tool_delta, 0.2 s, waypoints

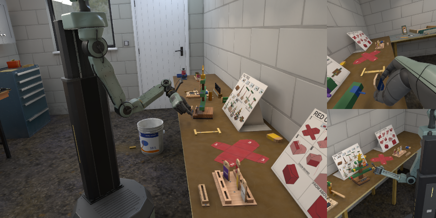R 143 515 1451, 70 69 -16, -22 1 -98, 21, tips 20 28 148, 20 83 150, 8 54 76, -13 52 68. Base. Camera 601, -2 32 95, 100 6 0

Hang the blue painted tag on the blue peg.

R495464505501499500485t501513497i502488497m500500500r500500500 B500500500
